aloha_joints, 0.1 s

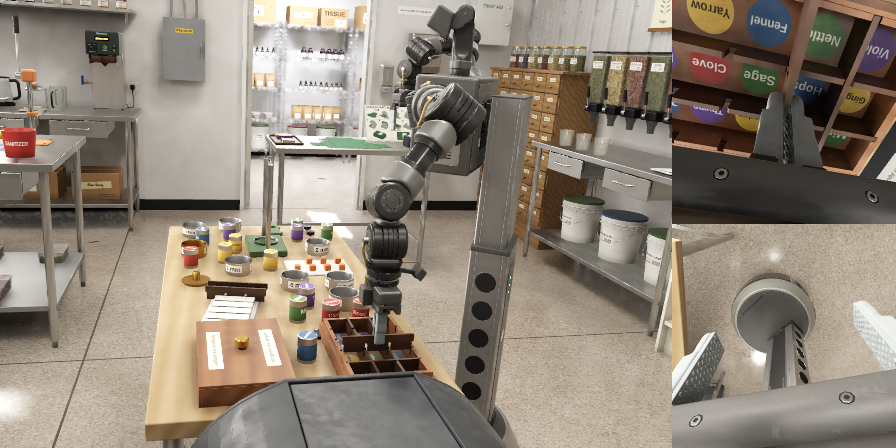R joints 161 57 -140 144 -72 31 -166, 319 -379 383, 0 0 -100, -48 -88 0, 110. L joints 75 117 -129 81 -38 14 94, -6 763 70, 0 0 -100, -59 81 0, 4. Torso joints 817. Base. Camera -357 1881 625, 37 -89 -26, -92 -40 6
[1.308, 2.040, -2.254, 1.411, -0.670, 0.248, 1.646, 0.04, 2.804, 1.003, -2.445, 2.512, -1.265, 0.532, -2.896, 1.00, 0.817, 0.000, 0.000, 0.000]

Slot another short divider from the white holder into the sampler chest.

[1.325, 2.032, -2.280, 1.401, -0.659, 0.248, 1.647, 0.00, 2.804, 1.003, -2.445, 2.512, -1.265, 0.532, -2.896, 1.00, 0.817, 0.000, 0.000, 0.000]
